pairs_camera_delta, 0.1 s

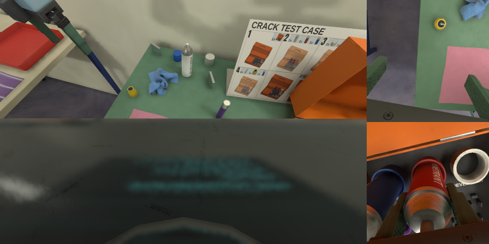R 750 97 391, 0 40 92, 96 26 -11, 51. L -319 -220 340, 4 34 94, 91 38 -17, 110. Base. Head 0 66. Camera 521, 0 -41 -91

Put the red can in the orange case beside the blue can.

R: position x=+0 y=+1 z=+3 grip=+15 | L: position x=+1 y=-1 z=+0 | base forward=+0 left=+0 turn_left=+0.0 | head pan=+0.2 tilt=-0.2
